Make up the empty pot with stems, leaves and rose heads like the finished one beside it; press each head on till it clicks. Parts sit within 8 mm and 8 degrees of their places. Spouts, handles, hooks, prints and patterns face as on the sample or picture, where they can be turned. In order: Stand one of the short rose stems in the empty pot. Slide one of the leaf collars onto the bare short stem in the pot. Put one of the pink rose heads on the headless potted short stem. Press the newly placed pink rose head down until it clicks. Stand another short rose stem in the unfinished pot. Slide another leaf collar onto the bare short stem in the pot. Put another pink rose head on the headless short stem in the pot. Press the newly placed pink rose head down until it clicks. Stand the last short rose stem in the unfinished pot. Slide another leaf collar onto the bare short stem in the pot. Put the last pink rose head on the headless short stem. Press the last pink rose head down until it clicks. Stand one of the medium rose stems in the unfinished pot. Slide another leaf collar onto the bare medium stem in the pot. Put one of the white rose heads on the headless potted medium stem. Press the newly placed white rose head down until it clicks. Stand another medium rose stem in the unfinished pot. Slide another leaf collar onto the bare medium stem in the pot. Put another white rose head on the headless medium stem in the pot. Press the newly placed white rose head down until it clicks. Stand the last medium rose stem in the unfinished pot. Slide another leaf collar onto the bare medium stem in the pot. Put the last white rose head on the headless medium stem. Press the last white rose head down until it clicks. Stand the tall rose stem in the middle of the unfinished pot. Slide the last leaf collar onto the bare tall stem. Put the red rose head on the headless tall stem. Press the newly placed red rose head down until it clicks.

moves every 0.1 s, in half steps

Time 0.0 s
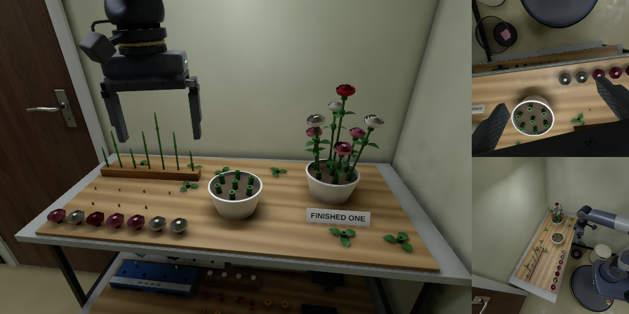C529 R466545347501600500400501499110e425464275

hold
B505497500
B516491500
B530483500
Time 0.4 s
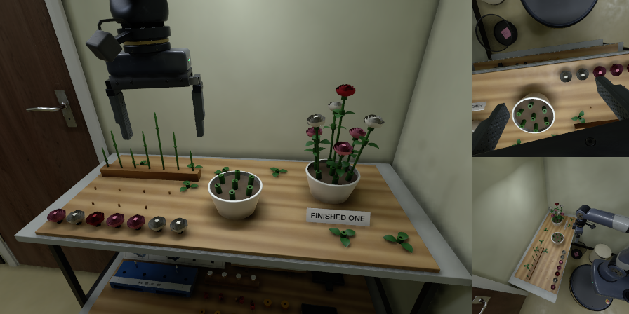C529 R468544350501600500400501499110e427464278

B539478500
B539478500
B531483500
B517491500
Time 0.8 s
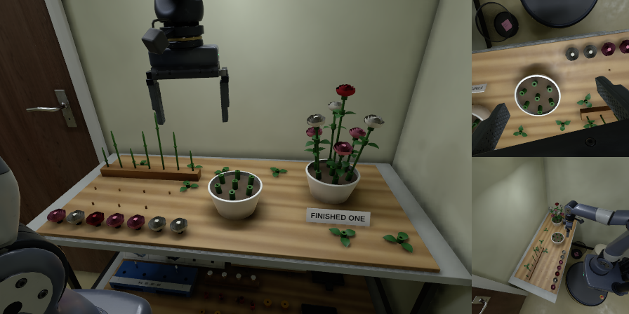C529 R477545366500600499400500499110e436464293

hold
hold
hold
hold
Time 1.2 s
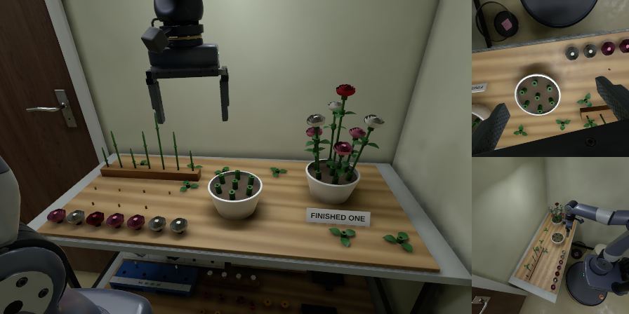C529 R477545366500600500400500499110e436464294

hold
hold
R498498501500500500460
R490486507500500500460
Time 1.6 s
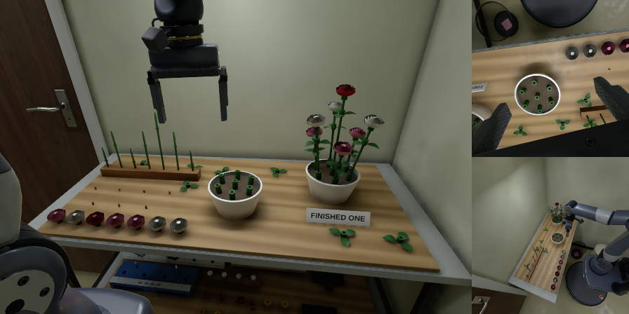C529 R477545366500600500400500499106e436464294

R479474516500498500460
R455478536500492500460
R431490555500486500460
R418502567500482500460
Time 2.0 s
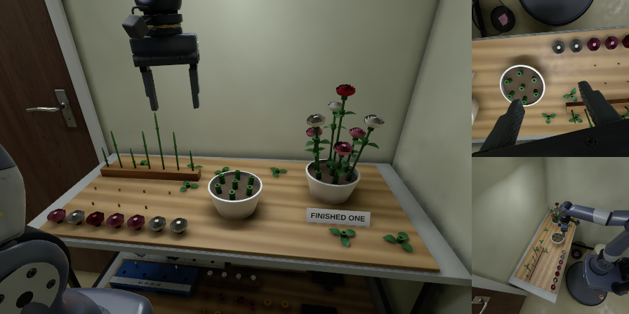C529 R465541376501600500400501492065e436464296

R417512568501478502460
R416518566501476502461
R415520569501474502500
R417522568501476502500
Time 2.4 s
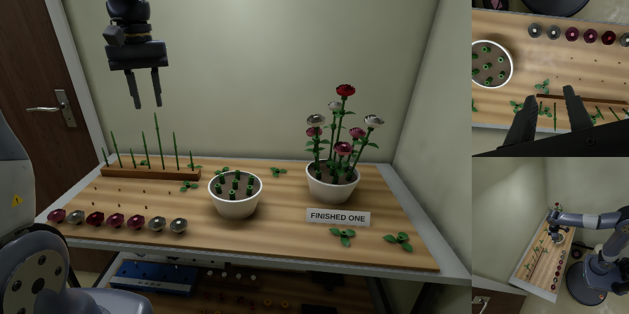C529 R447545391501600499403500474029e436465307

R418522565501476502500
R416522566501476502500
R417524568501476502500
R417524568501476502500
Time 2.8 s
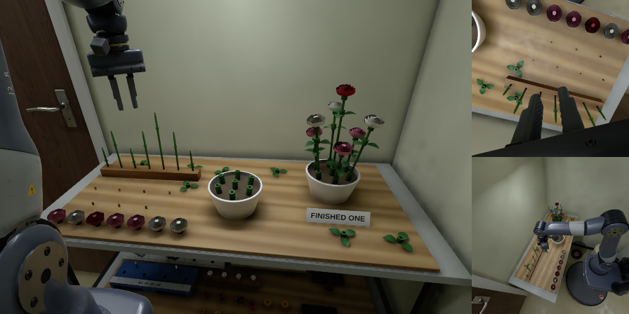C529 R428550406500600499410500457022e433469321

R418522565503476501500
R418524565502474499500
R419524565500474500500
R419530565501476502500
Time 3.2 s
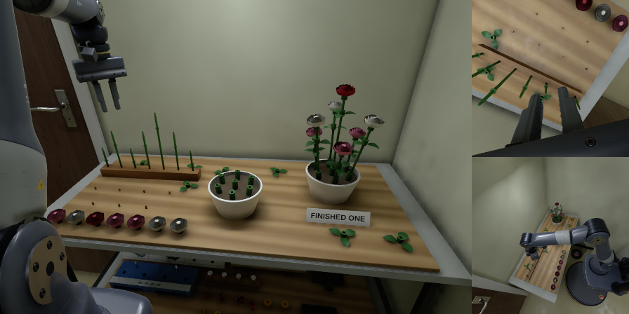C529 R410555420501600499419500441022e426477337

R419536565501476502500
R423544563501476502500
R429552558501476502500
R437564550503478501500
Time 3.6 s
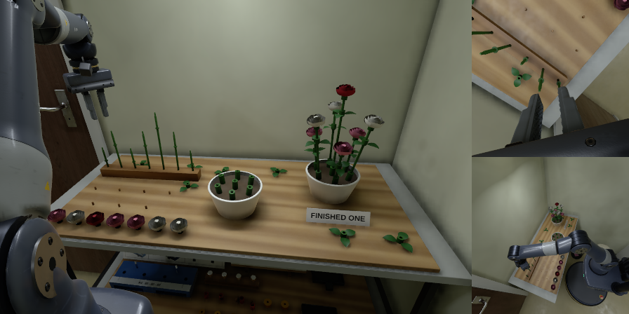C529 R393566434500600499431500427022e417489352

R445576544503478501500
R464582532503484501500
R480578518501490502500
R492558506
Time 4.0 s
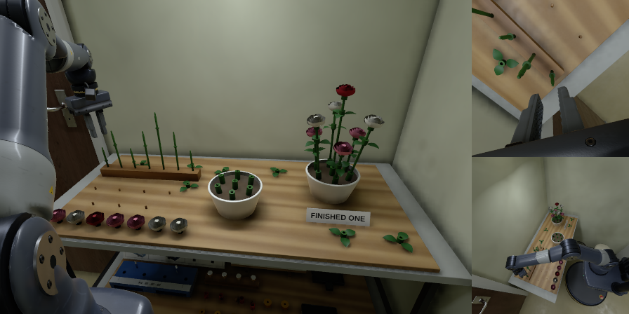C529 R386584440500600500440500420022e412501361

R498536501
R502514499
hold
R504498498
hold
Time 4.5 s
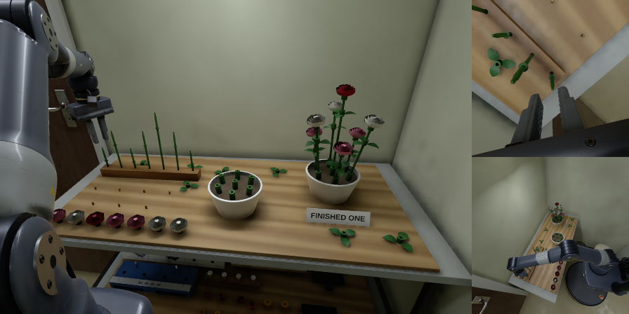C529 R386587440500600500439500420022e411503362

R501502497
R500518496
R499536494
R499546494
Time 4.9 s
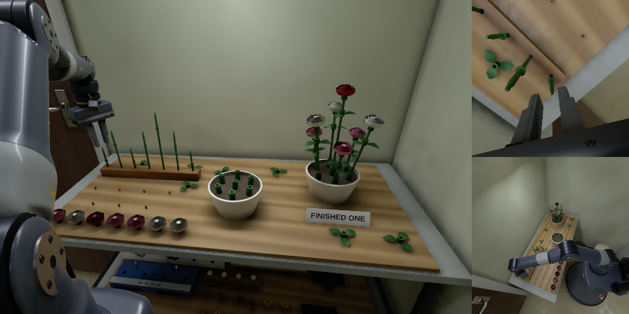C529 R386590440500600500439500420022e411504363

R500546496
R501534497
R502522499
hold
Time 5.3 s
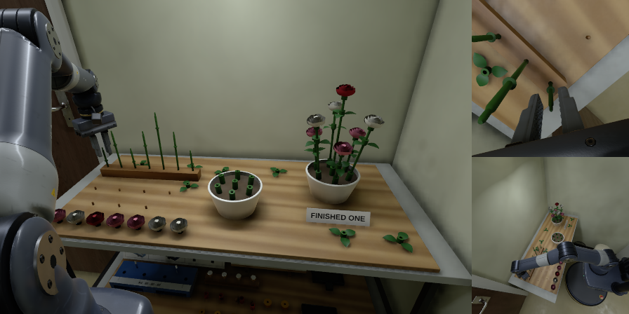C529 R385599439500600500439500420022e410507364

hold
R501496497502500499478
R501498497
hold
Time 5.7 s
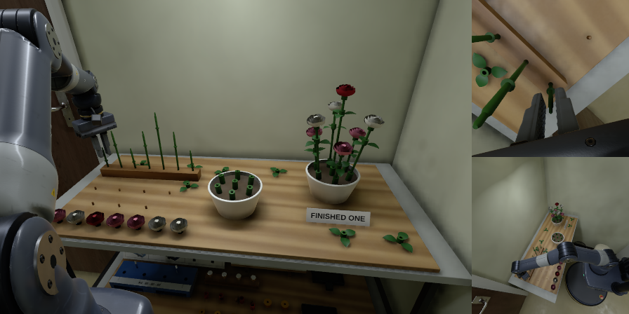C529 R385600439500600500439500420011e410507364

hold
hold
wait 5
R503496497
hold
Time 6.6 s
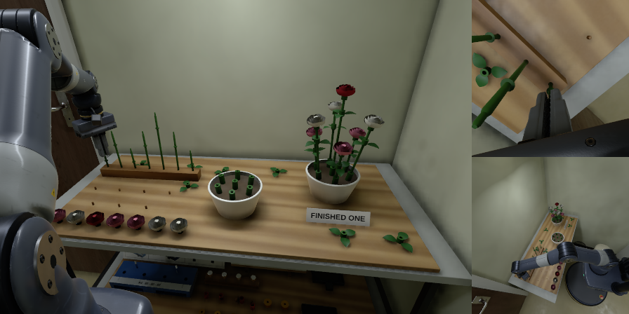C529 R385600439500600500439500420005e410507364

hold
hold
R502478499
R503452497
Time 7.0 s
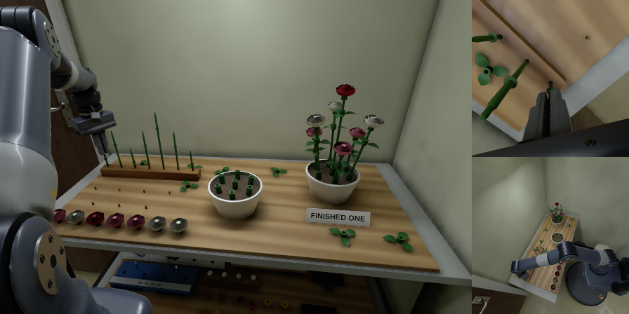C529 R385596439500600501439500420005e410506364

R503420497
R505400496
R510388493499504503500
R518386492497508503500
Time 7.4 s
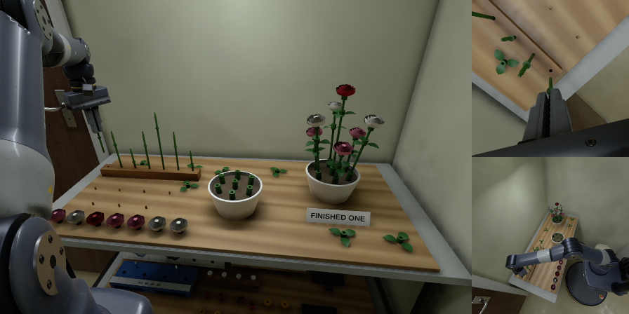C529 R387575438499600500438500422005e412499359

R528388490497510503500
R537394485497510503500
R552404479497512503500
R567414474499512503500
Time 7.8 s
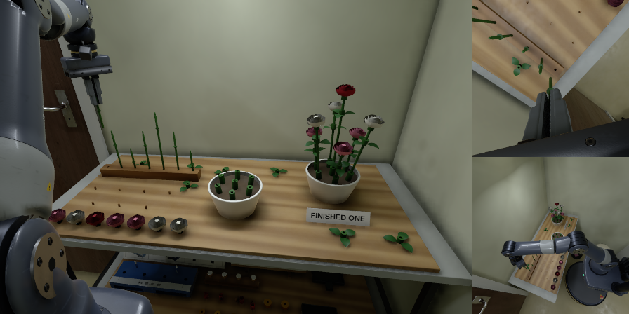C529 R396553435496600499431497427005e418492354

R585436471499512503500
R597456467497510503500
R604480464497510503500
R604498464497512503500
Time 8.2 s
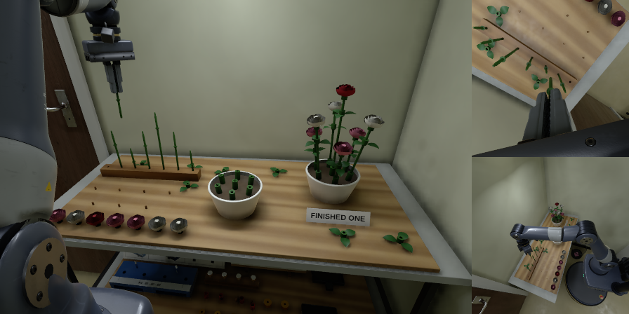C529 R414546429494600498427494432005e428483346

R604510464497512503500
R606516463498512501500
R605520466498512501500
R607522465497510503500
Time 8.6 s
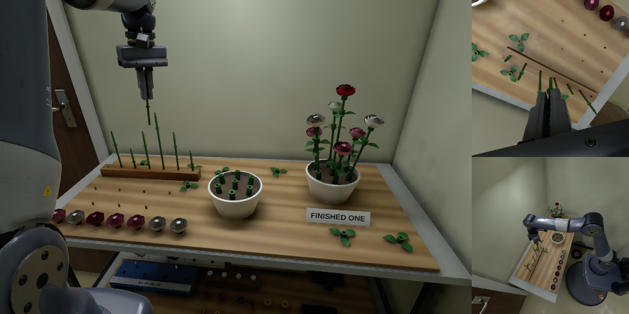C529 R437549422491600497421491440005e437478339

R604520464497510503500
R603520465498512501500
R604520464498512501500
R604520464496512502500
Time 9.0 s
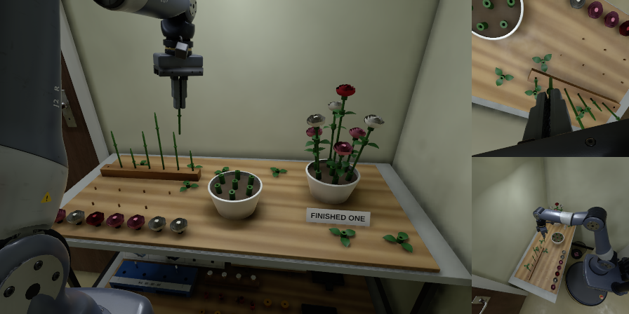C529 R462554413488599496416488448005e446476336

R605520466497512503500
R605522466497510503500
R605522466496510502500
R604522464496512502500
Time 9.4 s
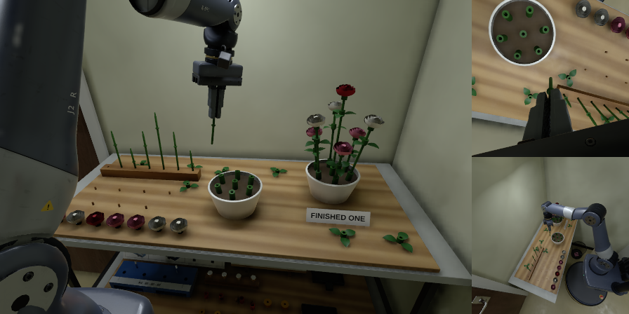C529 R482558407486599495412485454005e455478335

R601524466496510502500
R599526467498510501500
R591532468
R577534472500504500500
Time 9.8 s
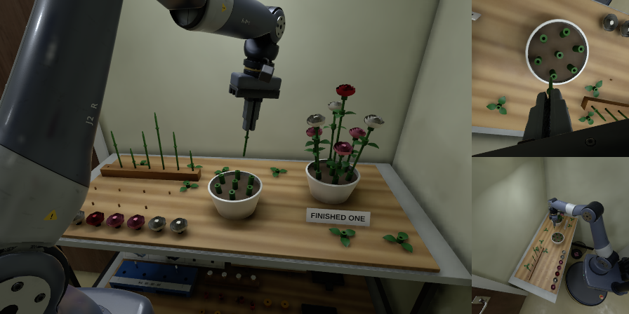C529 R504565400484598494410483461005e466483336

R546530481
R519526489
R503516497499500498500
hold
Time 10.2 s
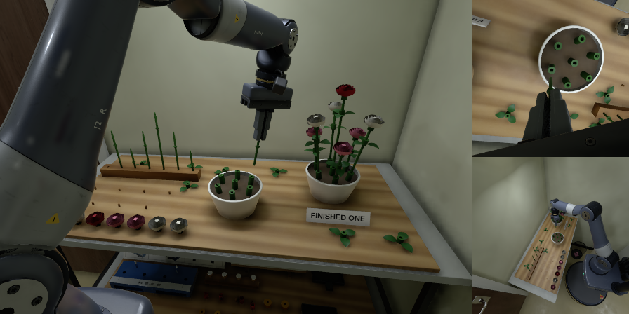C529 R510570397484598494409483461005e470485337

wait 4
R497498499
hold
hold
hold
